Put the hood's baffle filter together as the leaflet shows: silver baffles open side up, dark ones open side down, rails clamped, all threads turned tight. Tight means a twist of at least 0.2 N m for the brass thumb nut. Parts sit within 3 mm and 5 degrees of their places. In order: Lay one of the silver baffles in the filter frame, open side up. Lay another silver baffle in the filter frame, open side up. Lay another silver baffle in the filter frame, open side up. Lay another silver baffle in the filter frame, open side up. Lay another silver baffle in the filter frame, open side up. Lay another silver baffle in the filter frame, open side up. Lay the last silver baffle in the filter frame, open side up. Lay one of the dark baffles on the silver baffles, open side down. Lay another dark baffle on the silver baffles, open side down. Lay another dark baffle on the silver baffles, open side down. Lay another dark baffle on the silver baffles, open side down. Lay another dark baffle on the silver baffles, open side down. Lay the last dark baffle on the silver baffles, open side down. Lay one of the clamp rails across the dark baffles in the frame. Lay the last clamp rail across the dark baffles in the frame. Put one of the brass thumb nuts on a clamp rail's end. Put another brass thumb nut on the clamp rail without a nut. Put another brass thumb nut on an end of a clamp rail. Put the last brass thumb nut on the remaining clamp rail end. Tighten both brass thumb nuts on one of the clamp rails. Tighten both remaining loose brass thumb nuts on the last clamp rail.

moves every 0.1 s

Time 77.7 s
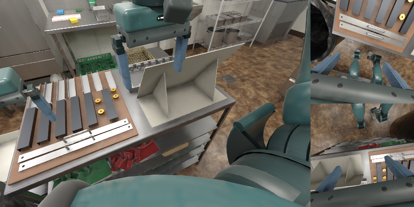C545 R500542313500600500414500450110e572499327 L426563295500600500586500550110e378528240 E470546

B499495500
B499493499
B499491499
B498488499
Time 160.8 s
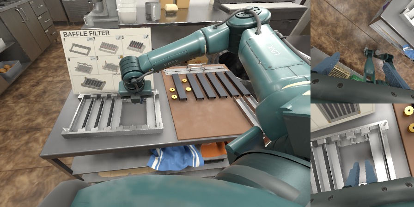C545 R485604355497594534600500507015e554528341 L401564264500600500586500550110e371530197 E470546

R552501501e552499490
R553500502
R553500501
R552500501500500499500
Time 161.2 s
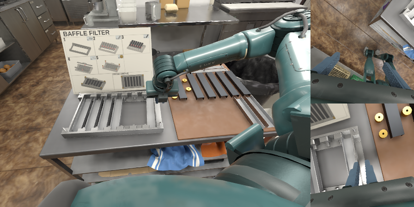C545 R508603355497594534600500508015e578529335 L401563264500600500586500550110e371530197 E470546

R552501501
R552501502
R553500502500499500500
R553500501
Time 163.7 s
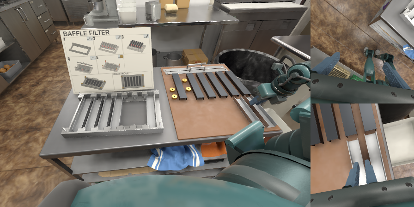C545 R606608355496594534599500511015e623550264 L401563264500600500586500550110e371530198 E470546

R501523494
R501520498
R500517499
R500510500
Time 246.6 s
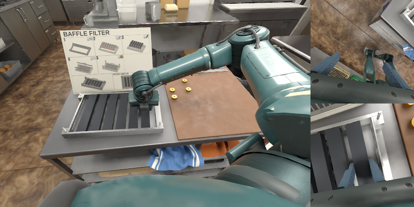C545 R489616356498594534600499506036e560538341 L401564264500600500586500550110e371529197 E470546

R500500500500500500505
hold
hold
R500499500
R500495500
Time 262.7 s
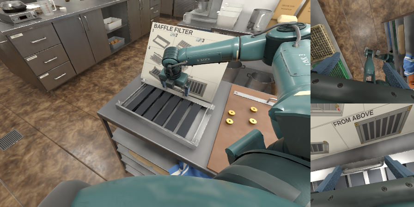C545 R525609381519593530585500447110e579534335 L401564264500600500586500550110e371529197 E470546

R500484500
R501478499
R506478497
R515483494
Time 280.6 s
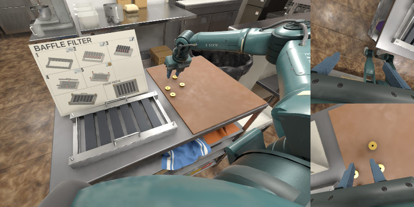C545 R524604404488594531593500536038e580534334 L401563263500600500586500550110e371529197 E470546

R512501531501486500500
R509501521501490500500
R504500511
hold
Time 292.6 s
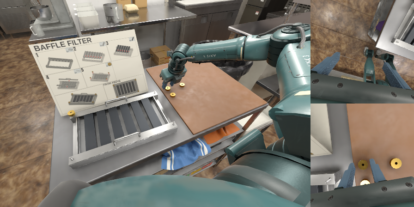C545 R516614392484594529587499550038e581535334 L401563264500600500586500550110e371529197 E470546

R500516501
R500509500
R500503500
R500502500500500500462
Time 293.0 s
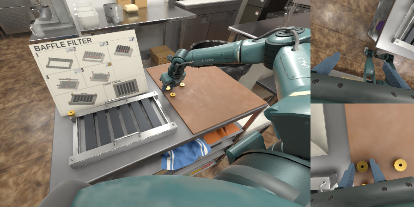C545 R516617392483594530587500550038e581537335 L401563264500600500586500550110e371529198 E470546

hold
hold
hold
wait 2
R501498500
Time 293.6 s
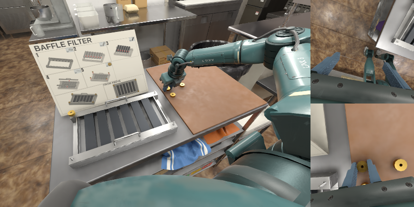C545 R516617392483594530587500550026e581537335 L401563264500600500586500550110e371529197 E470546

R501490500
R500480501
R499472501
R500474500
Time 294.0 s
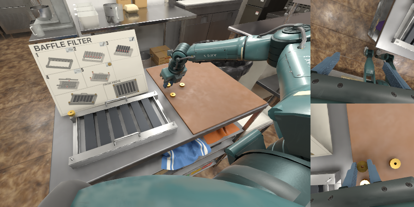C545 R516610392483594530587500550026e582534334 L401563263500600500586500550110e371529197 E470546

R500480500
R500488500
hold
R500499499
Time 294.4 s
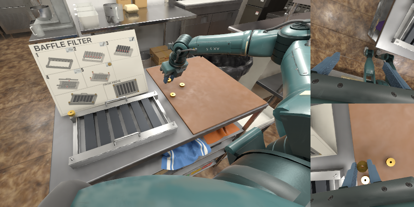C545 R516604392483594530587500550026e584533333 L401563264500600500586500550110e371529197 E470546

hold
R500500500
R496498495
R488495485500499500500e499494500
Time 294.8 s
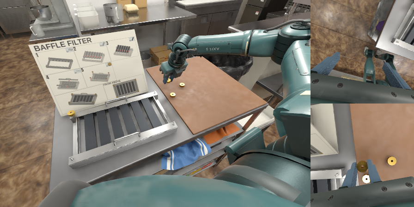C545 R515603390483594529587500550026e584533333 L401563263500600500586500550110e371529197 E470546

R480492475
R472490466500498500500
R468491461
R468494459500498500500
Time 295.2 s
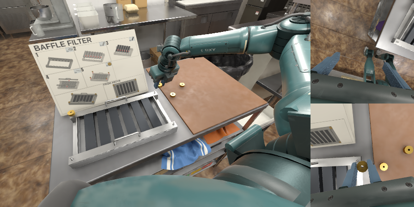C545 R503600375483594530585499552026e581530334 L401563264500600500586500550110e371529197 E470546

R467496458500497500500e484494507
R467498458e480492508
R467500459499498500500
R467500458499498500500
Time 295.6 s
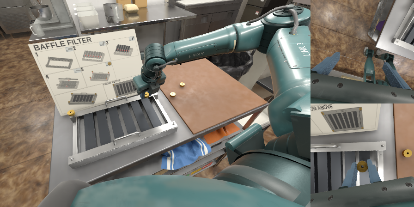C545 R488598357482594529583500555026e572527337 L401562263500600500586500550110e371529197 E470546

R468500458500498500500
R467499458500498501500
R467499459499497501500e460496506
R467500458499497500500
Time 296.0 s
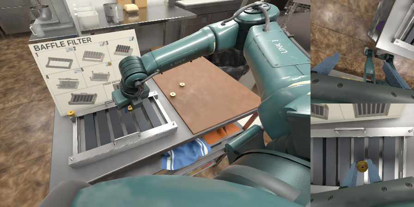C545 R474598338480594528581500558026e557526341 L401563264500600500586500550110e371529197 E470546

R468500458500498500500
R468500458500498500500
R467499458500498500500
R467499458500498500500e451498493
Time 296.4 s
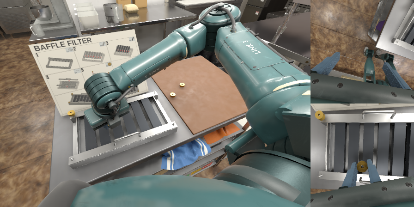C545 R460598320480594528580499560026e537527341 L401563263500600500586500550110e371529197 E470546

R467500458500498501500e451499489
R468502459500498501500e454502487
R469505459499497500500e452506482
R468506459
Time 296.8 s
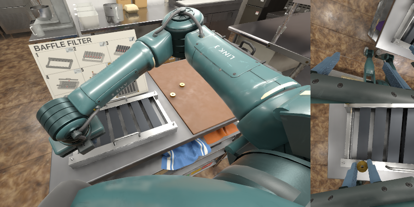C545 R446600302479594527578500563026e515527335 L401563264500600500586500550110e371529197 E470546

R472507464500498500500
R480507474
R488504485500499501500
R495502494
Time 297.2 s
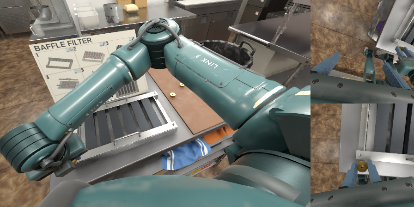C545 R438602292478594527577500564026e502530328 L401563264500600500586500550110e371529197 E470546

hold
hold
hold
R494500505
R489500510
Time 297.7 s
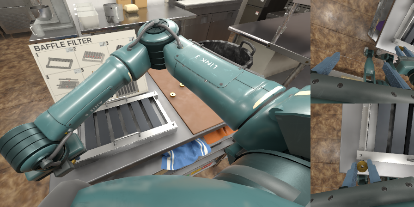C545 R437602293478594527577500564026e502531328 L401563264500600500586500550110e371529197 E470546

R489502511
R492503509
R495504506
R497504504
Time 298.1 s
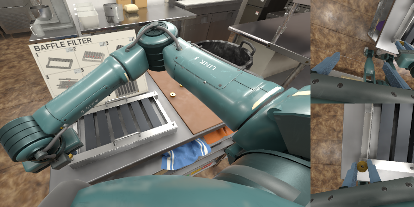C545 R433604297478594526577500564026e502532327 L401563263500600500586500550110e371529197 E470546

hold
R500501500
hold
R500500500
hold
R499502500
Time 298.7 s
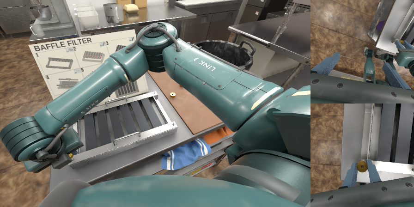C545 R433604298478594526577500564026e502532327 L401563264500600500586500550110e371529197 E470546

R499505500
R500506499
R500505500
R500505500
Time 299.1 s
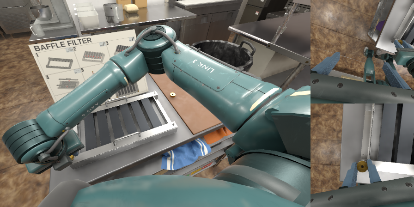C545 R433607297478594526577500564026e501534327 L401563264500600500586500550110e371529197 E470546

R500505500
R500504500
hold
R500501500
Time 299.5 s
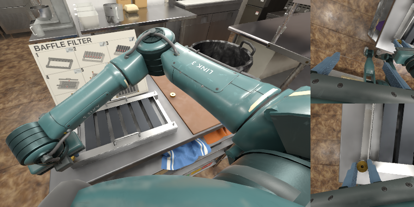C545 R433608297478594526577500564026e501535327 L401563264500600500586500550110e371529197 E470546

hold
hold
hold
R500500500500500500512
hold
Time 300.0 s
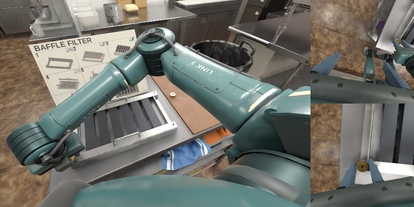C545 R433609297478594526577500564036e501535327 L401563264500600500586500550110e371529197 E470546

hold
hold
R501496500
R501490500
R502483502
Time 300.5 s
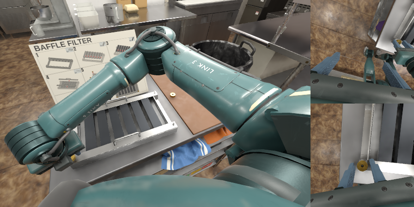C545 R433607297478594526577500564038e501534327 L401563264500600500586500550110e371529197 E470546

R504477505
R514480514
R527489527500501500500e532489518
R535496536500502500500e540491520
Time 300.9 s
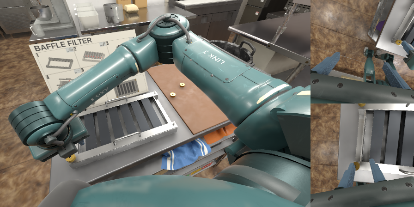C545 R440599304478594527577500564038e510529332 L401563264500600500586500550110e371529197 E470546

R537500538500502499500e544494519
R537501537500502499500e547497517
R538500537500502500500e550498514
R537499538500502500500e549499510
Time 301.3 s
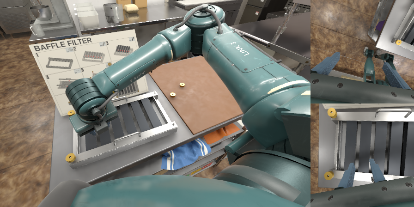C545 R456599320479594527579500561038e531527340 L401563263500600500586500550110e371529197 E470546

R537500537500502499500e550498507
R538501537500502500500e550500503
R538501537500502500500e548500499
R538500538500502500500e547500496
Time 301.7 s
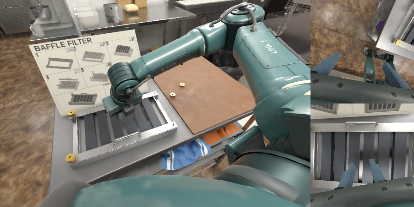C545 R472599336479594528581500559038e552526341 L401563263500600500586500550110e371529197 E470546

R537499538500502499500
R537500537500502499500
R537500537501502500500
R538500538501502500500
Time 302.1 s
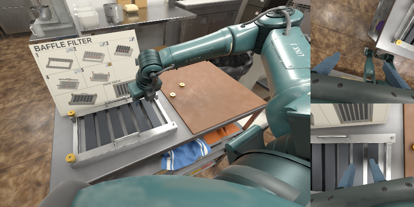C545 R488599352480594528582500557038e571528338 L401563264500600500586500550110e371529197 E470546

R538500537500502500500e532501487
R538500537500502500500
R537500538
R538502537500502499500
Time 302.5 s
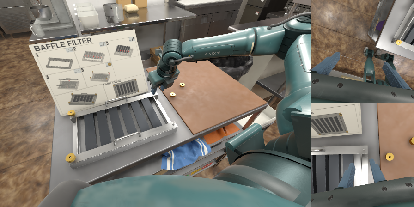C545 R505599369481594529583500555038e585530332 L401563264500600500586500550110e371529197 E470546

R538503537
R537504537500502500500
R537506537501502500500
R537507536501502500500e506502496
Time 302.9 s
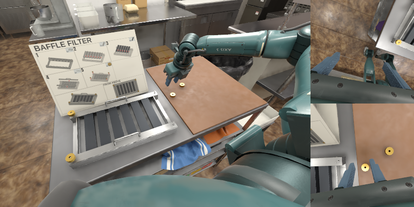C545 R521601385482594529585500553038e591532328 L401563264500600500586500550110e371529197 E470546

R536508536500502500500
R531506532500502500500
R524506523
R514503514501501500500
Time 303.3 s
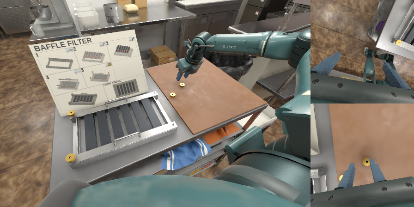C545 R535604398483594529586500551038e592533328 L401563263500600500586500550110e371529197 E470546

hold
R501499501
hold
R500500500
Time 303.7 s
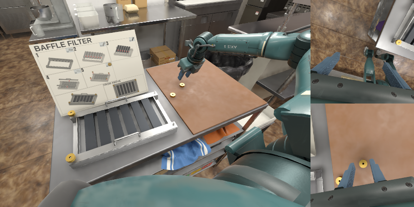C545 R536604400483594530587500550038e592534328 L401563264500600500586500550110e371529197 E470546

R500506500
R500516499
R500522499
R499524499
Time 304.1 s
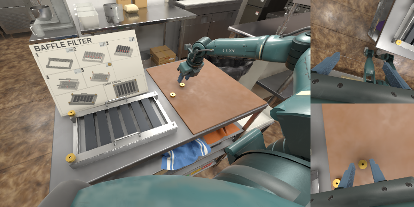C545 R536610399483594530587500550038e591535328 L401563264500600500586500550110e371529197 E470546

R499522499
R500518500
R501512500
R500506499
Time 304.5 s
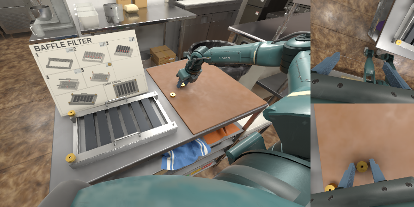C545 R536617399483594530587500550038e589538329 L401563264500600500586500550110e371529197 E470546

hold
hold
R500502500499500499463
hold
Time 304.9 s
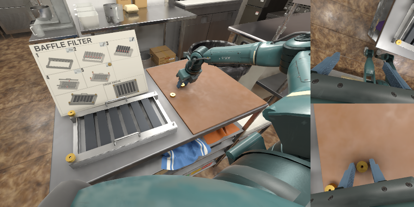C545 R536617399483594530587500550033e589538330 L401563264500600500586500550110e371529197 E470546

hold
hold
hold
hold
R501498500
